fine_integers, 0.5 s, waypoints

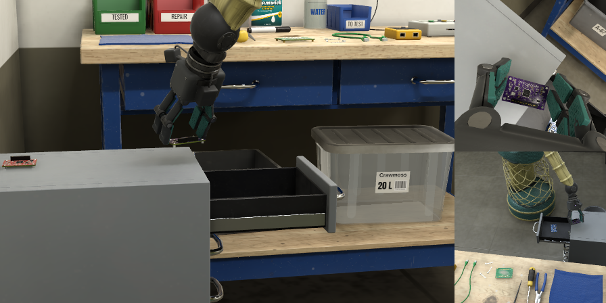R 943 -220 168, 49 -19 -85, -36 -93 0, 69. Camera 58 896 456, 56 -80 -23, -82 -57 0
94340,-22021,16790,28851,-5390,8122,6907

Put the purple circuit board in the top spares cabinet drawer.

88262,-30753,14742,28569,-6201,7978,6142
